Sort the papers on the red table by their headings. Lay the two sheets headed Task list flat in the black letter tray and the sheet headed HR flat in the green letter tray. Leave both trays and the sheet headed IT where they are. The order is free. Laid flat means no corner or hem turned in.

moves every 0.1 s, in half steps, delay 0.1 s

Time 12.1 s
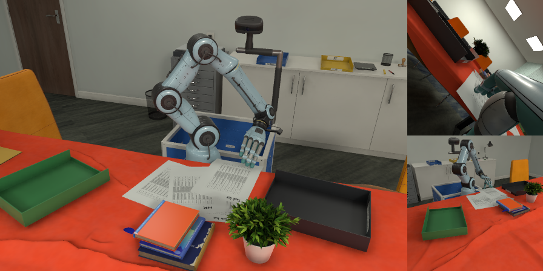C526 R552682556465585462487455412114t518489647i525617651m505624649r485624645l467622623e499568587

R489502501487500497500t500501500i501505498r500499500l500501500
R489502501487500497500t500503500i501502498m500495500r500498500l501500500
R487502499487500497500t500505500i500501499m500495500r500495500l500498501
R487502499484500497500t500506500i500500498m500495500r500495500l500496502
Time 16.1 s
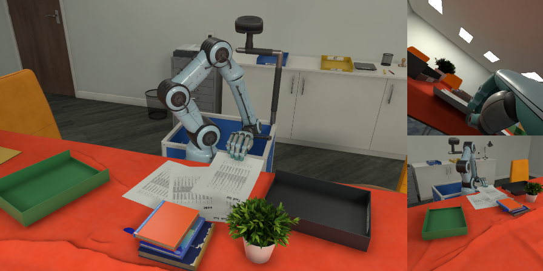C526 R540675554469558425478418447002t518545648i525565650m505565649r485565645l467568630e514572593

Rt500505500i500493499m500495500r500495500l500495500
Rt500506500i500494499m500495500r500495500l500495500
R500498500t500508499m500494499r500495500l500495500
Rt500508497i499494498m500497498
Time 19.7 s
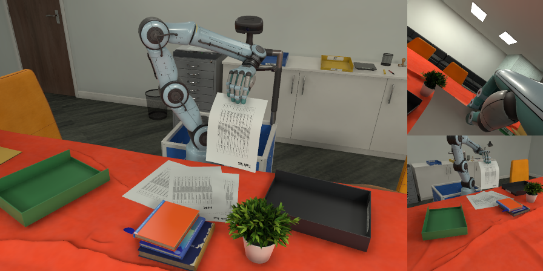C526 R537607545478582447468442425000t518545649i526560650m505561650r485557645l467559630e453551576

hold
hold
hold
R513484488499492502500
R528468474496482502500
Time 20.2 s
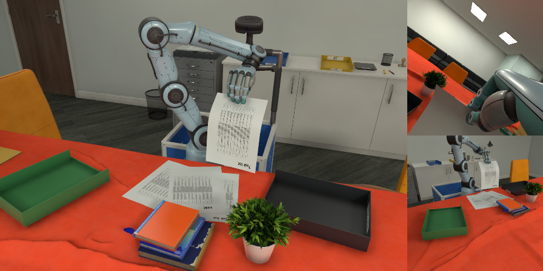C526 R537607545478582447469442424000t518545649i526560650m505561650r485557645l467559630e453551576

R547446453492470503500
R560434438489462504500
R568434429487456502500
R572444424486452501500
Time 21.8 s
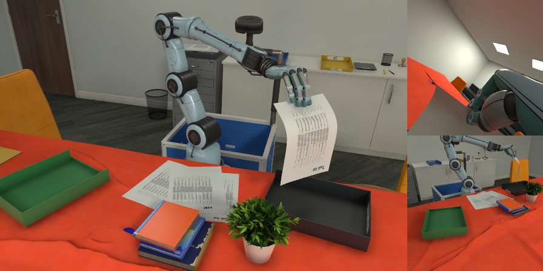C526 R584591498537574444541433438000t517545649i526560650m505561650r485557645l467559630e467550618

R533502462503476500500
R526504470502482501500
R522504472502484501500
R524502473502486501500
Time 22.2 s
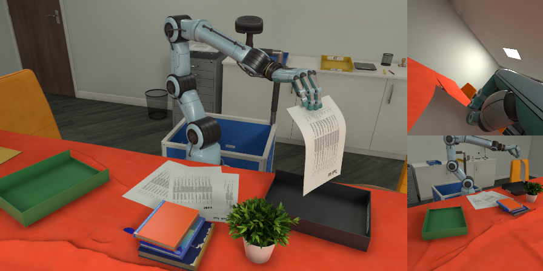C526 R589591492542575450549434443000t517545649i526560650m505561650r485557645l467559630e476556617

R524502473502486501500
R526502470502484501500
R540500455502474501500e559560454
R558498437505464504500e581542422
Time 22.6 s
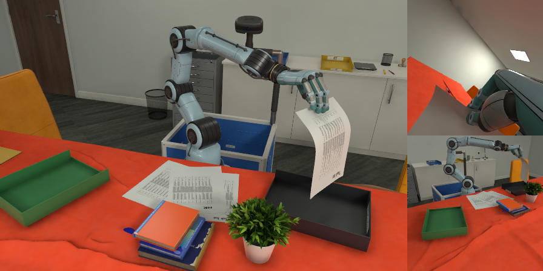C526 R593592487546577455555436447000t517545649i526560650m505561650r485557645l467559630e482566613

R570498423506456505500e594520393
R574500419506454505500e595504373
R570520423505456507500
R559544432505462507500
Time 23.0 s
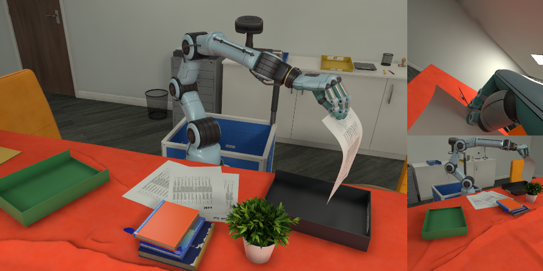C526 R605592475551580470570440460000t516545649i526560650m505561650r485557645l467559630e497568594

R541570453503474505500
R524586473
R509592489500494500500
R500592497
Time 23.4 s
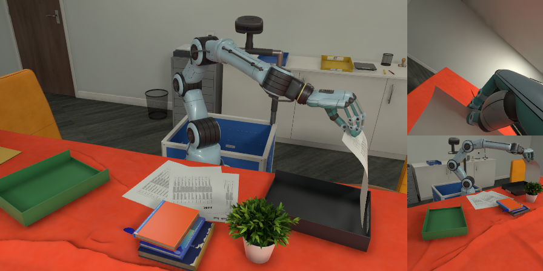C526 R610603470552582477575443467000t516545649i526560650m505561650r485557645l467559630e503569584

R482584508500498497500
R462574519498500496500
R441560528498500493500
R427552534498500493500e474524554
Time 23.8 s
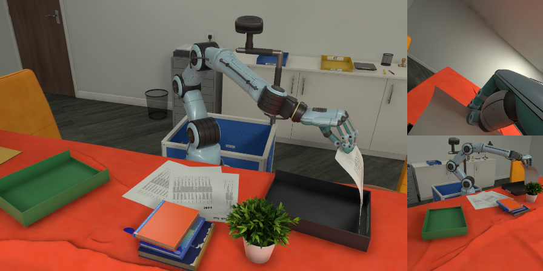C526 R607617471554581477575441468000t516545649i526560650m505561650r485557645l467559630e503575585

R421550535498500493500e477514557
R420552536497500495500e481504555
R423556536498500493500e486502549
R424560535498500493500e490506545
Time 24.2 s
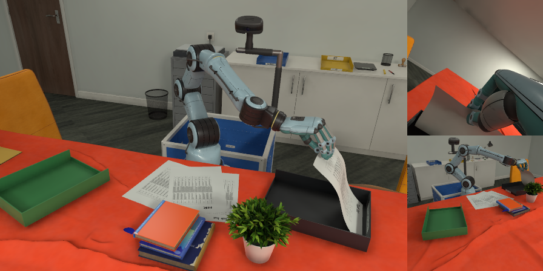C526 R595625477557578475572438469000t516545649i526560649m505561650r485557645l467559630e498579594

R428566533498500493500e495504536
R433570531497500495500e501502530
R438576528497498495500e504496517
R442578526498498493500e508500509
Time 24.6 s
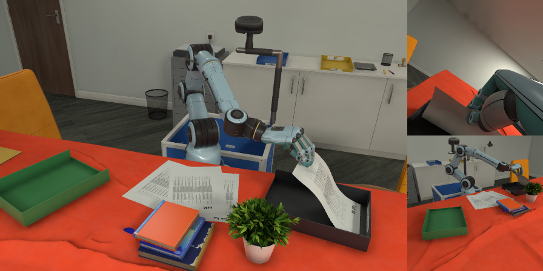C526 R582637483561575473569433471000t516545649i526560649m505561650r485557645l467559630e497580602

R448580523498498493500e508500499
R453582523498500493500e511496488
R459582520498500493500e511494478
R464580516e511488467
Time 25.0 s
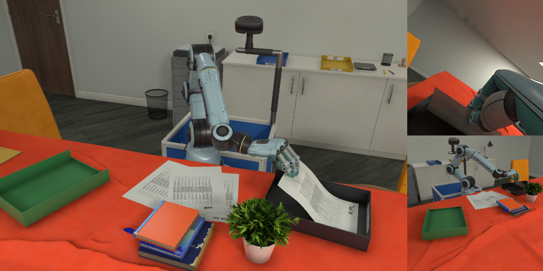C526 R575649486564572472566430472000t516545649i526560649m505561650r485557645l467559630e498580602

R473566513498500496500e509494465
R478554510
R486534507
hold
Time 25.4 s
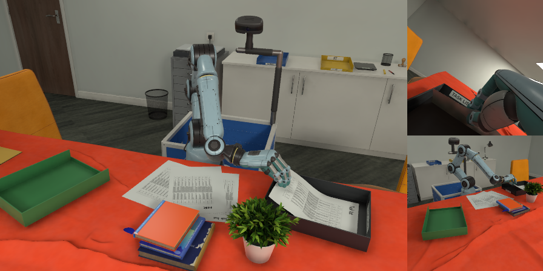C526 R570660488566570472564428472000t516545649i526560649m505561650r485557645l467559630e500579597

R499506502500498500500
hold
hold
hold
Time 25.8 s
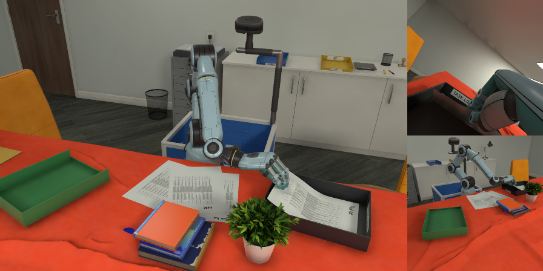C526 R570661488566570472564428473000t516545649i526560649m505561650r485557645l467559630e500579596

Rt502509498i499497499m500498499r500501500l500501500
Rt502505498i499501500m500502499r499505500l500505500
Rt502501498i500507500m500505499r500509500l499508500
Rt502499499i500508500m500506499r500509500l500509500
Ri500509499m500505500r500506500
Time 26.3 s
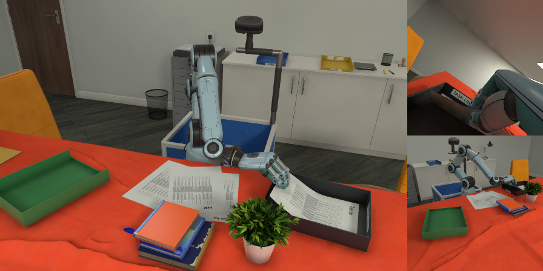C526 R570661488566570472564428473000t517546648i525563650m505564649r485564645l467566630e500579596

Ri500504499r500503500
Rt500498500i500502500m500502500r500503500l500503500
R499498502t500497500i500502500m500503500r500504500l500504500
R499496502t500496500m500503500l500504500
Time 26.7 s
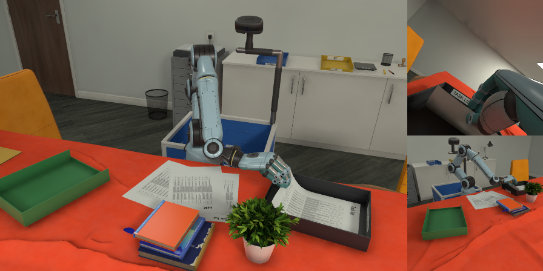C526 R570661488566570472564428473007t518544648i525569649m505568649r485569645l467571630e500579596

R496494502t500495500i500504500m500504500r500504500l500505500
R492494503t500497500i500502500m500502500r500502500l500502500
R485492505t500495500i500505500m500505500r500505500l500504500
R475490510t500498500i500503500m500502500r500502500l500502500
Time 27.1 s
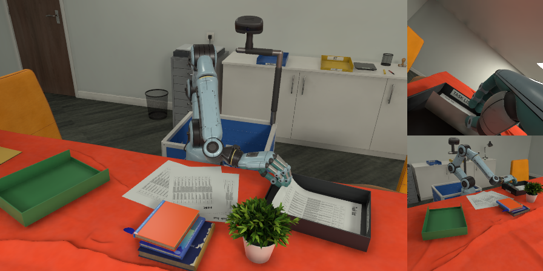C526 R569660489566570472564428473016t518539648i525572649m505573649r485573645l467576630e500579597

R467488513t500495500i500505500m500505500r500505500l500505500
R460484518t500498500i500502500m500502500r500502500l500502500
R454476519t500495500i500505500m500505500r500505500l500505500
R455462521500500500500t500498500i500502500m500502500r500502500l500502500
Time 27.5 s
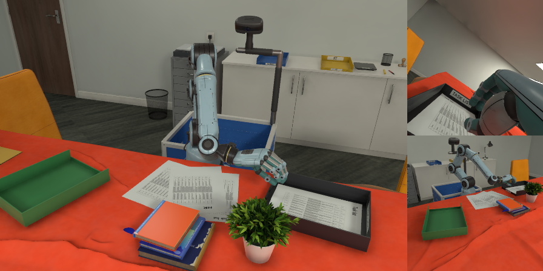C526 R564658491566570472564428473026t517534648i525577649m505577649r485578645l467580630e501578600

R457442518t500495500i500505500m500505500r500505500l500505500
R468442515t500493500i500507500m500507500r500507500l500507500
R482460508t501493500m500507500r500507500l500507500
hold
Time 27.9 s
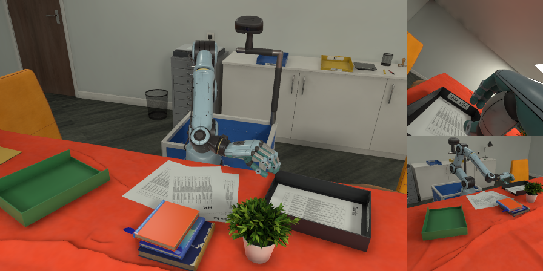C526 R557649494566569471564428473040t517527648i525585649m505585649r485585645l467588630e502576608

Rt500498500
Rt500499500
hold
R500496500t500498500i500502500m500501500r500501500l500501500
R497476500t500495500i500505500m500505500r500505500l500505500
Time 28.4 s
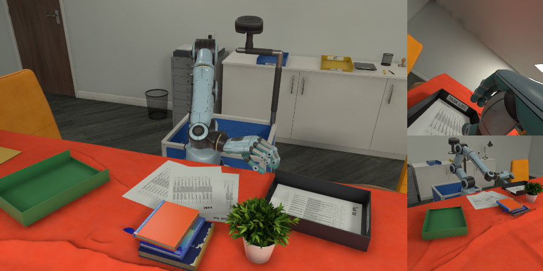C526 R556648494566570472564428473045t518524648i525587649m505587649r485588645l467590630e502576608

R494454500500504503500t500498500i500502500m500502500r500501500l500502500
R494452498502516510500t500496500i500504500m500504500r500504500l500504500
R494464495504528517500t500494500i500506500m500505500r500506500l500506500
R495486493506536521500t500491500i500509500m500509500r500509500l501505500
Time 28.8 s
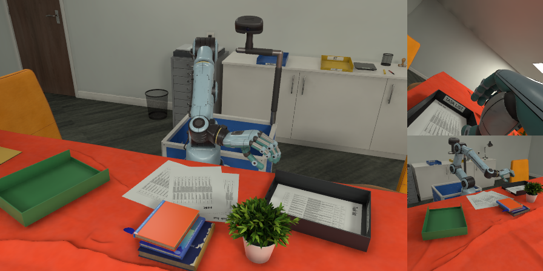C526 R556642494563572469565430469054t518520648i525591649m504592649r485592645l467595630e503575612

R497500492506540521500t500490500i500510500m500510500r500510500l501508500
R495508493504544520500t500489500i500510500m500511500r500510500l501508500
R493512496504546517500t500489500i500511500m500511500r500511500l500509499
R489514501502546515500t500489500i500511500m500510500r500511500l500508497
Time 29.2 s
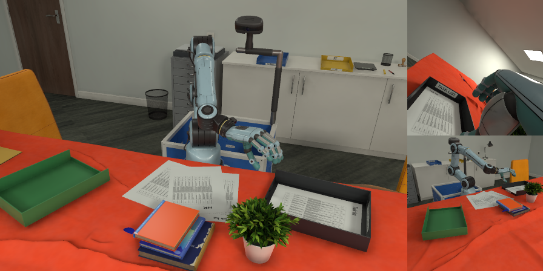C526 R554642492546579460563439453080t518507648i525604649m504605649r485605645l468606630e499575625

R487516502502548513500t500489500i500510500m500510500r500511500l499510496
R485516508501548511500t500489500i500510500m500510500r500510500l500508497
R482516511499548510500t500490499i500508500m500511500r500510500l500508496
R482516514498542509500t500493499r500507500l499508496
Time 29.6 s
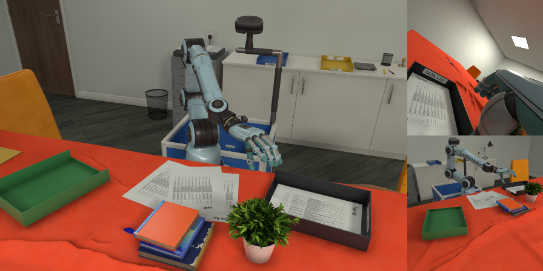C526 R551645492527582450551444435112t517491648i525621649m504620649r485621645l468616626e486582637

R484518515499534507500i500504499
R485518517500528506500e432542502
R487514515499528504500e435508486
R483510520496534505500e426478467
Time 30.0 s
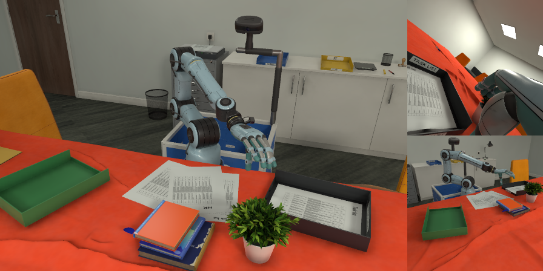C526 R548648494516583447541446427115t518487647i525624648m504624649r485625645l466623622e477591639

R478508526495542506500e417460446
R472512534496546507500e416448423
R469516545498548509500e426438406
R467520553499548510500e443430392
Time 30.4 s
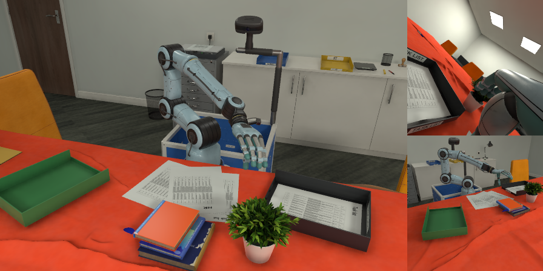C526 R543650499499582443522444420115t517487647i525625648m504624649r485625645l466623622e461584629

R466520560499548510500e461436383
R465520567502548510500e478450382
R467520574504548511500e495462384
R467520583506548511500e511470390
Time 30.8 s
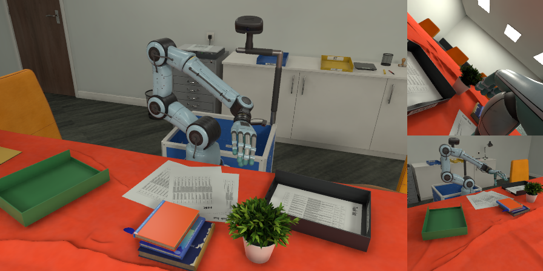C526 R536653509482581445502444417115t517487647i525625648m504624649r485625645l466623622e454576611

R468522591508550509500e527472399
R470520598511550509500e539474410
R473520607513550509500
R478518613517548507500
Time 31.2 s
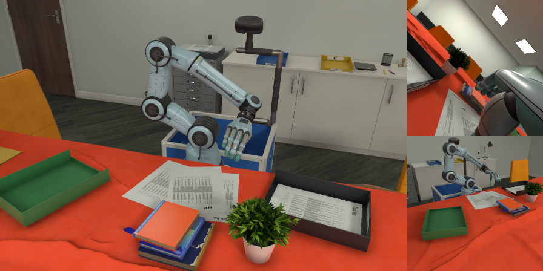C526 R531655525466582455481447418115t517487647i525625648m504624649r485625645l466623622e458573596

R482518617520548504500
R488518623523546501500e554486460
R491516620521544500500e550490467
R494514607520538499500
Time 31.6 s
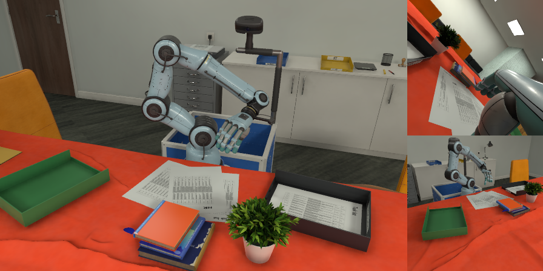C526 R528658545456586472460454421115t517487647i525625648m504624649r485625645l466623622e466570587

R496512584517532499500e537484488
R498508554
hold
hold
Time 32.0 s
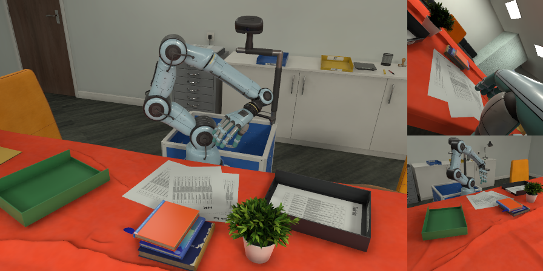C526 R527659555454587482450458424115t517487647i525625648m504624649r485625645l466623622e470569585

hold
hold
hold
hold
hold
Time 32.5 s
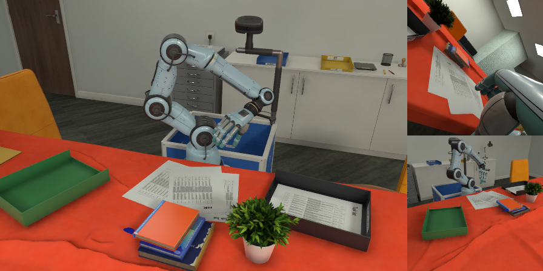C526 R527660556454587485449460424115t517487647i525625648m504624649r485625645l466623622e471568586

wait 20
R497522497
R492546493497500503500
R489578491496498505500
R488596487496498505500
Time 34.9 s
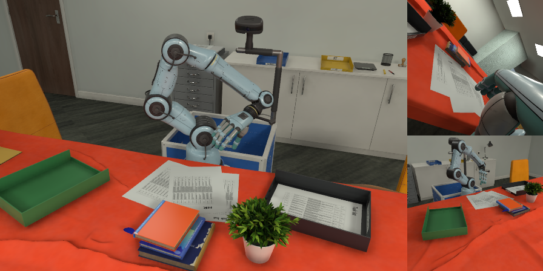C526 R526664556453587484450459424115t517487647i525625648m504624649r485625645l466623622e472568586

R488602487497498503500e557518505
R489594491e553520504
R494574495e541518502
R497552497
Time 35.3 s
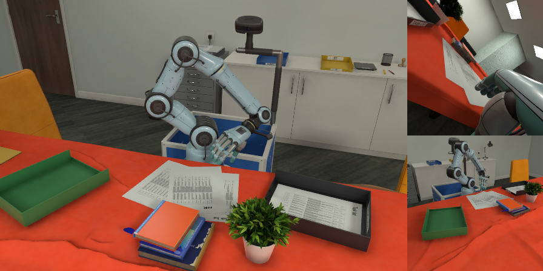C526 R524681554451585482451456424115t517487647i525625648m504624649r485625645l466623622e484571587

R498532499
R502518501
R511510502
R524506506
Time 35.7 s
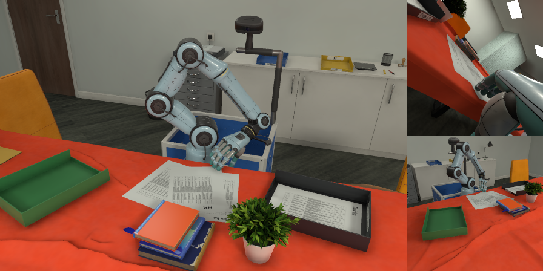C526 R524686554452586482451457424115t517487647i525625648m504624649r485625645l466623622e487572587

R537502509i500498501
R547502510
R552500511i500496502
R553500512i501495502e546506503
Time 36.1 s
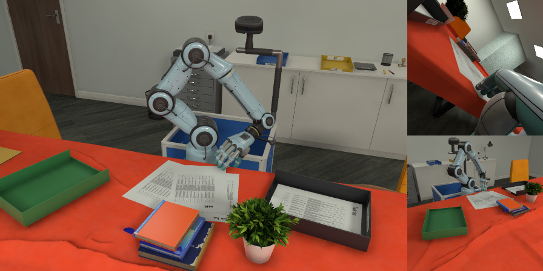C526 R532686555451585482451456425115t517487647i524627647m504624649r485625645l466623622e495572587

R549500511
R542502510
R529502507i501495502
R516500503
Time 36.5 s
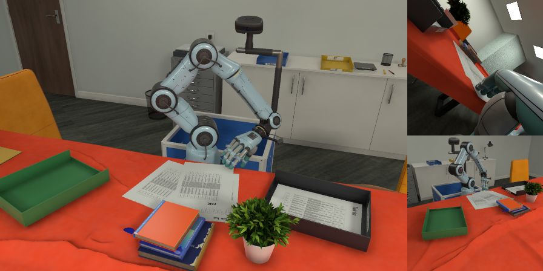C526 R538686556451585482451456425115t517487647i525626648m504624649r485625645l466623622e500573587

R506488500i501494502
R498476496
R487478475500494500500
R477486453500490500500i500502499
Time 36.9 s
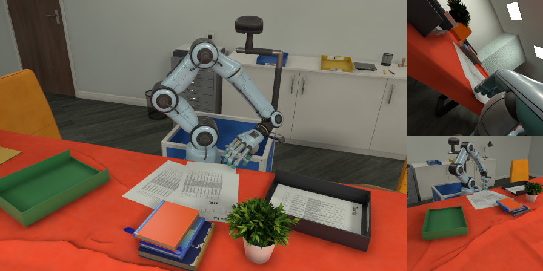C526 R539683556452586482452456424115t517487647i525618650m504624649r485625645l466623622e499572587

R469494435500486500500i500505498e448500502
R467498431500486500500i500506498e447502506
R475510449
R487520473
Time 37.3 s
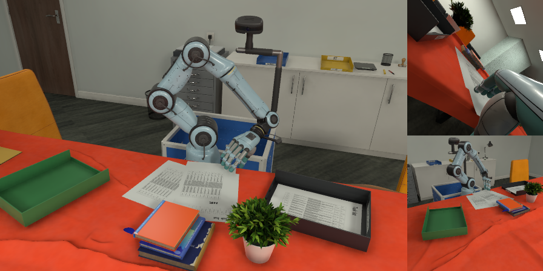C526 R535683546453586479456457421115t517487647i525619650m504624649r485625645l466623622e493571588

R494520489
R501516496
R514510502i500503499
R529508504i501503499
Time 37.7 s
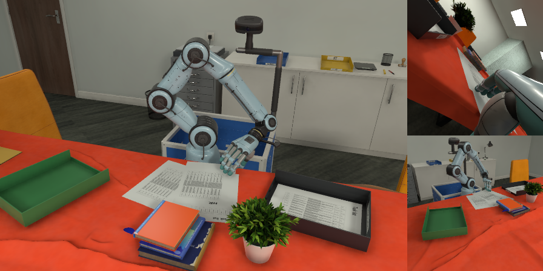C526 R534685544453585478458456421115t518487647i524623649m504624649r485625645l466623622e494572588

R546506506
R557504508i502501500
R567502508501498498500e554508499
R571502510e555510498
